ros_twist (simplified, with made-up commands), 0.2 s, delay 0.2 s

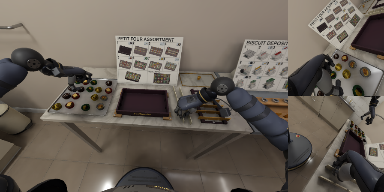R 414 -187 22, 0 -5 -100, 3 100 -5, 0, tips 15 41 124, 24 53 126, 6 54 125, -10 40 62, -21 40 56. L 511 331 122, 0 0 -100, -89 45 0, 29, tips 16 -16 107, 16 -77 108, 6 -44 74, -10 -40 66, -21 -39 60. Base. Head 2 48. Camera 129 3 484, 67 3 -74, 4 -100 0

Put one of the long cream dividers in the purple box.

right_twist: {linear: {x: 0.000, y: 0.004, z: 0.096}, angular: {x: 0.00, y: 0.00, z: 0.00}}
right_gripper: {position: 0.000}
right_thumb: {thumb_x: 0.000, thumb_y: 0.000, thumb_z: 0.000}
right_index: {index_x: 0.000, index_y: 0.000, index_z: 0.000}
right_middle: {middle_x: 0.000, middle_y: 0.000, middle_z: 0.000}
right_ring: {ring_x: 0.000, ring_y: 0.000, ring_z: -0.005}
right_little: {little_x: 0.000, little_y: 0.003, little_z: -0.007}
left_twist: {linear: {x: 0.000, y: 0.000, z: 0.000}, angular: {x: 0.00, y: 0.00, z: 0.00}}
left_gripper: {position: 0.029}
left_thumb: {thumb_x: 0.000, thumb_y: 0.000, thumb_z: 0.000}
left_index: {index_x: 0.000, index_y: 0.000, index_z: 0.000}
left_middle: {middle_x: 0.000, middle_y: 0.000, middle_z: 0.000}
left_ring: {ring_x: 0.000, ring_y: 0.000, ring_z: 0.000}
left_little: {little_x: 0.000, little_y: 0.000, little_z: 0.000}
cmd_vel: {linear: {x: 0.000, y: 0.000}, angular: {z: 0.00}}
head: {pan: 0.00, tilt: 0.00}
